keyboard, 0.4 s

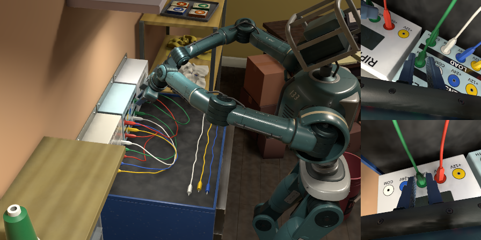R -102 988 1631, -59 81 6, -15 -4 -99, 20. L -134 948 1492, -52 78 36, -16 33 -93, 22. Base. Camera 1082, 1 57 82, 100 -3 0

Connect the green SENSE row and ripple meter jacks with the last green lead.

R> d7 f5 s1
